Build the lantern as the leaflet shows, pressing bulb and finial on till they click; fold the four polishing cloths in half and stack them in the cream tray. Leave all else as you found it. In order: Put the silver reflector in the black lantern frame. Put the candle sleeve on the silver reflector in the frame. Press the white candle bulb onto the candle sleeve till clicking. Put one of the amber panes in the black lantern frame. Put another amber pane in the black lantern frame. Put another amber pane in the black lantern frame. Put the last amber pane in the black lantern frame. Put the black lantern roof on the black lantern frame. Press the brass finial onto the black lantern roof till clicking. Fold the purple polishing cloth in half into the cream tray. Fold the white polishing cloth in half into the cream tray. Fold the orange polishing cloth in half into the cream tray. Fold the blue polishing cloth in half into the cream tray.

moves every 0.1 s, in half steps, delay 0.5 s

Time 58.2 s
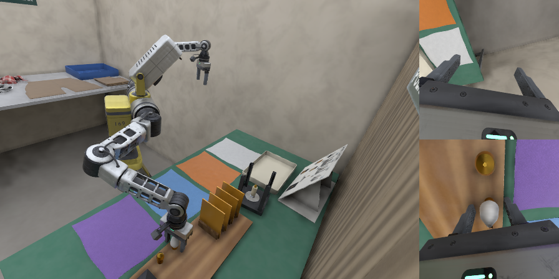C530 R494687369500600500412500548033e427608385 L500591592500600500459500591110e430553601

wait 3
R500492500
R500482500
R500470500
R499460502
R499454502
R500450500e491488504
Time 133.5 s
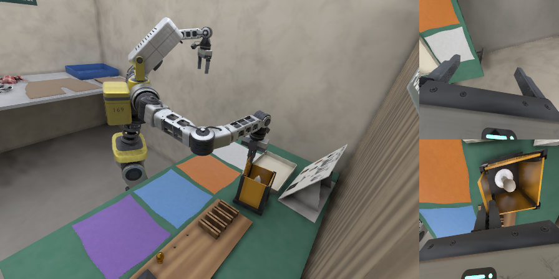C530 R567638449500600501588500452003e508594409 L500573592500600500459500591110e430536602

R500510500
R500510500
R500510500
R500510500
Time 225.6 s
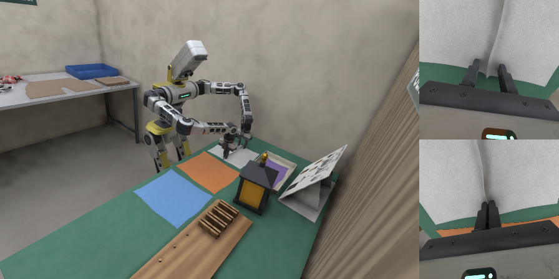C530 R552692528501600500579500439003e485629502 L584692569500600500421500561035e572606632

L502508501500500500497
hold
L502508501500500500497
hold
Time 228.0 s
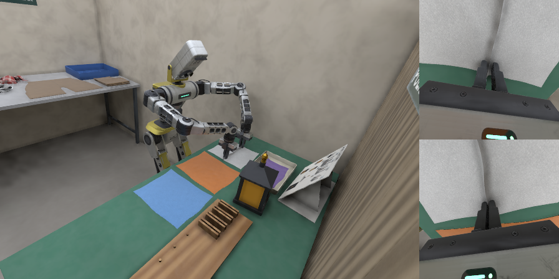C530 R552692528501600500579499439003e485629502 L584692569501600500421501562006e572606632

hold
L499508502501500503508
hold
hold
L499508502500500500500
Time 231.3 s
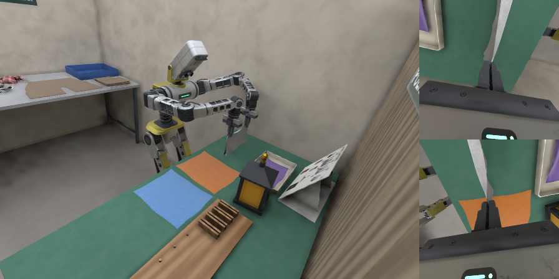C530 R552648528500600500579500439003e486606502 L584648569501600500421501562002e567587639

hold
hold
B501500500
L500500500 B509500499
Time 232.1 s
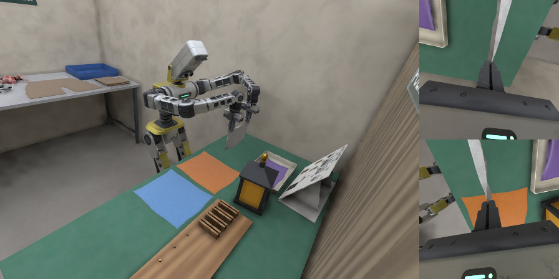C530 R552642528500600500579500439003e487603503 L584642569501600500421501562002e566585639

B546500495
R499498502 L499498502500500500500 B534500497
B518500499
hold
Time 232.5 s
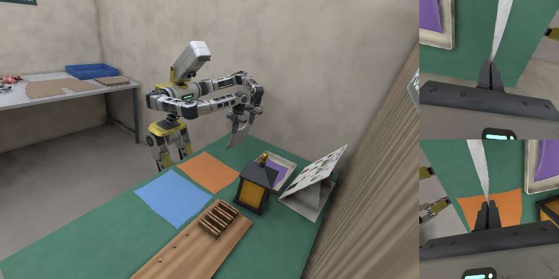C530 R561642520501600500579500438003e498603493 L593642560501600500422501562002e579585629

hold
hold
hold
hold
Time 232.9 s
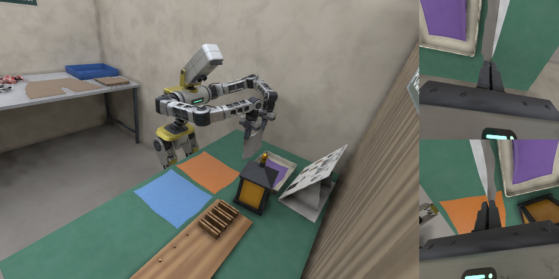C530 R575642507500600500578500437003e509603483 L607642547500600500422500563002e591586618

hold
hold
hold
hold
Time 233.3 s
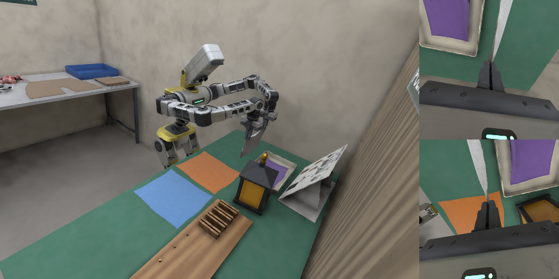C530 R574642508500600500578500438003e508603483 L607642548501600500422500563002e591585618

hold
hold
hold
hold
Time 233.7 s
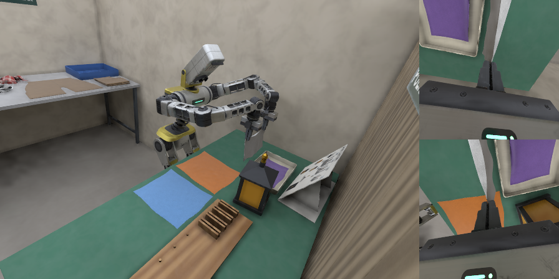C530 R575642508500600500578500438003e508603483 L607642548501600500422500563002e591585618

hold
hold
hold
hold
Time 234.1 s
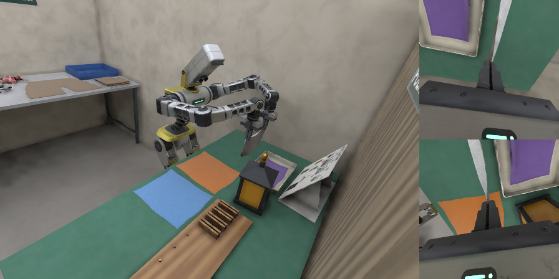C530 R575642508500600500578500437003e509603483 L607642548501600500422500563002e591585618

hold
hold
hold
hold
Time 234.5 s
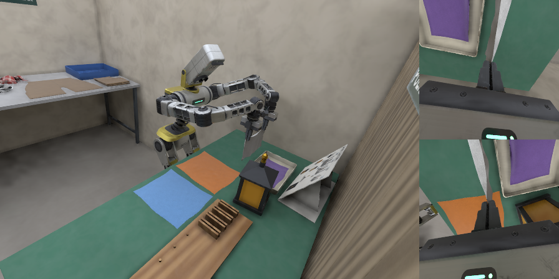C530 R575642508500600500578500437003e509603483 L607642548501600500422500563002e591585618

hold
hold
hold
hold
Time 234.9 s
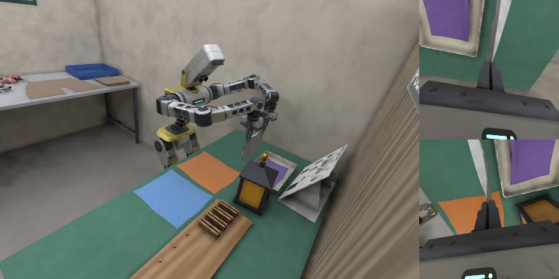C530 R575642508500600500578500437003e509603483 L607642548501600500422500563002e591585618

hold
hold
hold
hold
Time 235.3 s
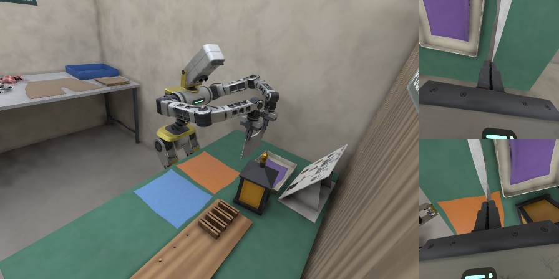C530 R575642508500600500578500437003e509603483 L607642548501600500422500563002e591585618

hold
hold
hold
R506500494498500496500 L506500497498500496500
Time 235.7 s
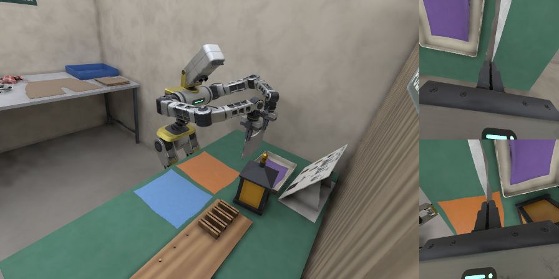C530 R575642508500600500578500437003e509603483 L607642548501600500422500563002e591585618

R511500488495502493500 L512500491495502493500
R517502482490502490500 L521502484491502488500
R526502478487500486500 L526502478487500486500
R532502472485498482500 L531502474485498482500
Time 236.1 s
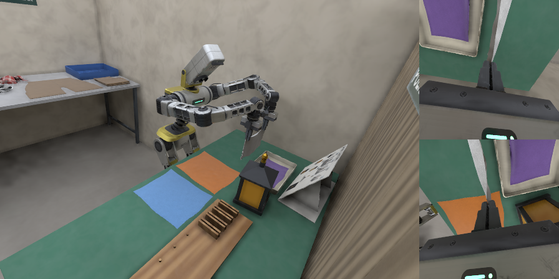C530 R575642508500600500578500437003e509603483 L607642548501600500422500563002e591585618

R537502468484498479500 L535502471484498479500
R538502466483498477500 L536502470482500478500
R538502469483500477500 L537502468482500478500
R537502468482500478500 L537504468482498478500
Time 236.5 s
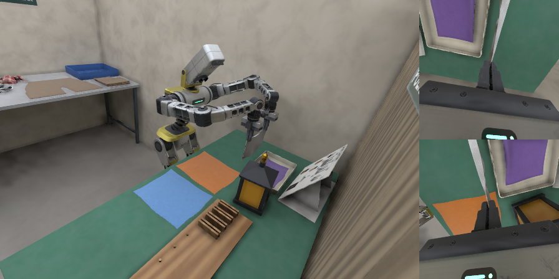C530 R578642505506600495577492437003e508603483 L610642545507600495423509563002e591586618

R537502468482500478500 L536504470482498478500
R538502469482498478500 L536502470482500478500
R538504469483498477500 L537502468483500477500e500500496
R540504465483500477500 L539504467483498477500
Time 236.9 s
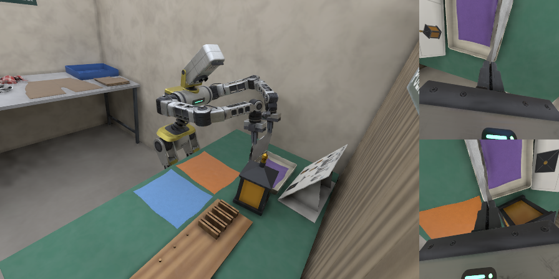C530 R585643498522596483575472440003e507603482 L618643538522596483426528561002e591587618

R541504464484500479500 L540502465482498478500
R546506464484500479500 L546506464482500478500
R549508461483500477500 L549506461482500478500
R553508459483500477500 L551506458483500477500
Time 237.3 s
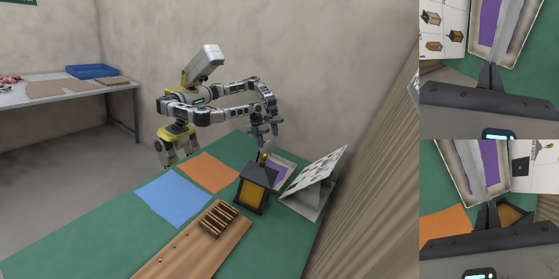C530 R594643491537588471570453446003e506604481 L626643532537588471431547555002e592588618

R554506457482500478500 L553506459483500477500
R549506461485500482500 L549508463484500479500
R543506469488498484500 L542508466487500483500
R533506475490500485500 L534504473489500487500
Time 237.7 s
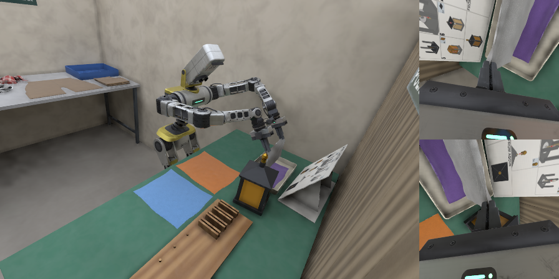C530 R603644483551577461560436453003e508606482 L635644524551577461440564548002e593591614

R525504480493500489500 L525502480492500491500e500510479
R517500487495500493500 L519502488495500493500
R511502493496500495500 L511500493
L505500496498500499500
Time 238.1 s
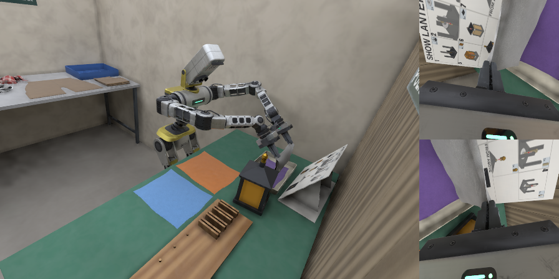C530 R615646474561563453550423461003e511610485 L646646515561563452451578539002e594596608

R501500498 L503500499498500499500
hold
hold
hold
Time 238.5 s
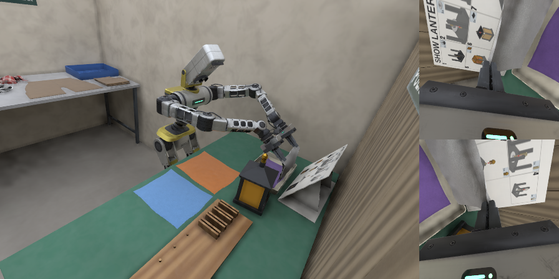C530 R620647470566556450544417465003e513612487 L651647511565556449456583535002e594598605

hold
hold
hold
hold
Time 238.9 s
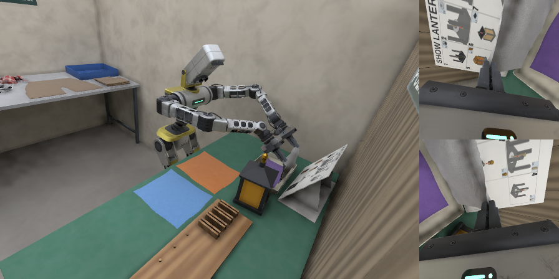C530 R620647470566556449544417466003e513612487 L652647511566556449457583535002e594598605

hold
hold
hold
hold
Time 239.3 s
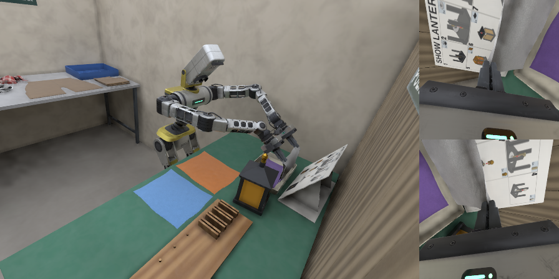C530 R620647470566556449544417466003e513612487 L652647511565556449456583535002e594598605

hold
hold
hold
R499506502 L497504501
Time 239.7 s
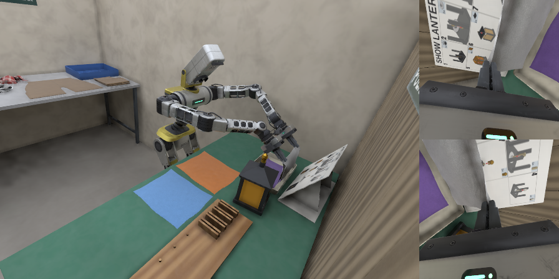C530 R620647470566556449544417466003e513612487 L652647511565556449456583535002e594598605

R496512502502500501500 L496510502
R495520504 L495520504502500501500
R495524504501500503500 L495526504502500504500
R496530502501500503500 L496530502
R496534502502500504500 L496534502501500503500
R493536505 L493536505502500504500
R488532509503500502500 L488532509
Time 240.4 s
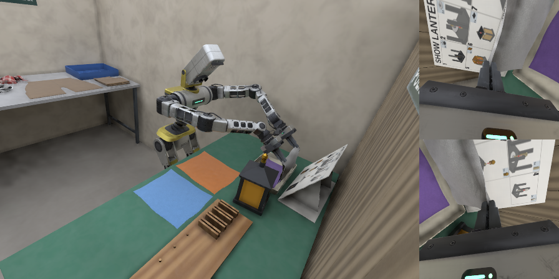C530 R620648470566556450544417465003e512613487 L651648511565556449456583535002e594599606

R484530512502500504500 L484530512503500502500
R483528513502500504500 L483528513502500504500
R480528514502500504500 L481528517504500505500
R479526516504500505500 L480526519504500505500
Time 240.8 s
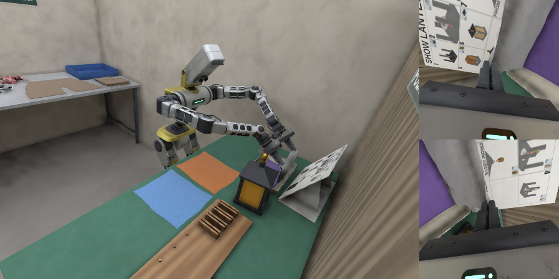C530 R619655471564559451546419464003e512616487 L650655512564558450454581536002e595602605

R478524518504500505500 L479526516504500505500
R478524518503500506500 L479526516504500505500e501498507
R479526516505500507500 L478526518505500507500
R478526515507500508500 L478524518505500507500
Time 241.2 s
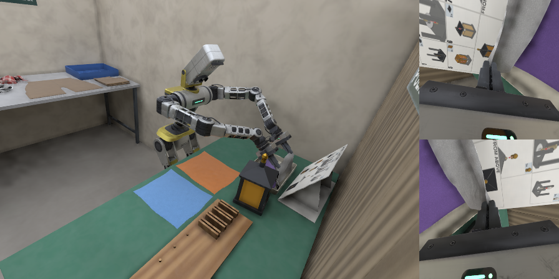C530 R615662474563561452548421463003e511618485 L647662515562561451452579538002e595604607

R477524517505500507500 L479524516505500507500
R478524518505500507500 L479526516505500507500
R479526516505500507500 L478526518508500507500
R479526516506500506500 L478526518508500507500
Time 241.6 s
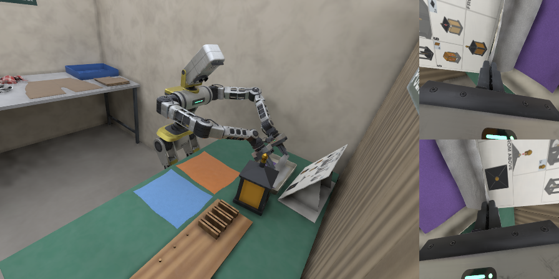C530 R610667478560565454552424460003e509620483 L642668518560565453449576540002e596604610

R477526517508500507500 L478524518505500507500
R478526515507500508500 L478526518505500507500
R481524517505500507500 L479526516507500508500
R479526516505500507500 L479526516507500508500
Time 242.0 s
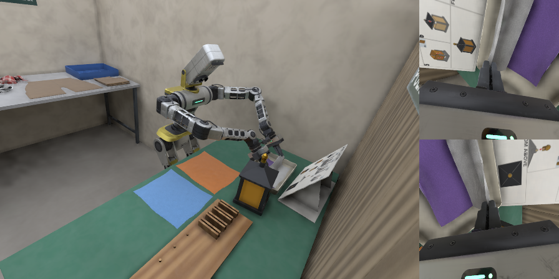C530 R606673481556570456556429457003e508622482 L637673522556570456445572543002e596605611

R479526516507500508500 L479526516507500508500
R479526516506500510500 L479526516507500508500
R480522514505500507500 L481522512505500507500
R484518512504500505500 L484518512504498505500
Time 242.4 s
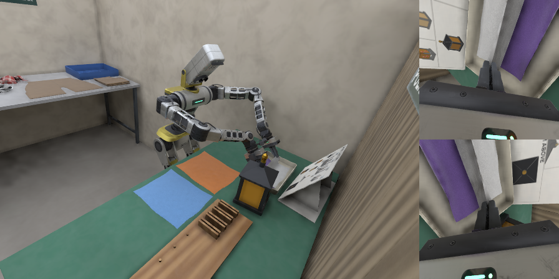C530 R601679485553575460559434454003e506623481 L633679526552575459442566547002e596606613

R488514509504500505500 L487514511502498504500
R491510508 L491510508502500504500e500498500
R493506505 L494506506e499494497
R494504503 L496502502
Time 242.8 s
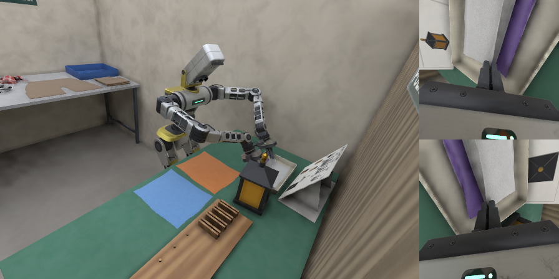C530 R597684489548580463563440451003e505625480 L628684529548580463438560550002e596607613

L497502501
hold
hold
R500500500500500500513 L500500500500500500514
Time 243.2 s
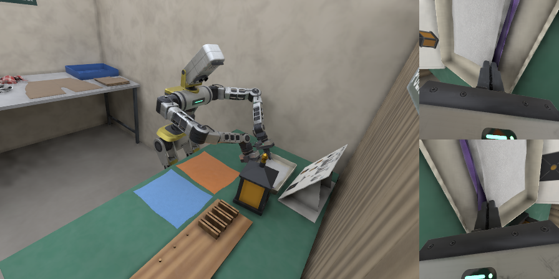C530 R594687491546582465565442450003e505626480 L626687531546582465436558550002e596607614

hold
hold
hold
hold
